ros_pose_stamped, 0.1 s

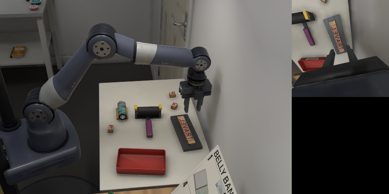R 580 -242 144, -1 0 -100, 96 -28 -1, 39. Base. Camera -65 -1048 1000, 37 69 -62, 88 -47 1
pose: {position: {x: 0.5804, y: -0.2425, z: 0.1437}, orientation: {x: -0.799, y: -0.601, z: 0.002, w: 0.004}}
gripper: {position: 0.0389}
base: {forward: 0.0000, left: 0.0000, turn_left: 0.000}

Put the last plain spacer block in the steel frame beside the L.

pose: {position: {x: 0.5796, y: -0.2461, z: 0.1459}, orientation: {x: -0.799, y: -0.601, z: 0.002, w: 0.004}}
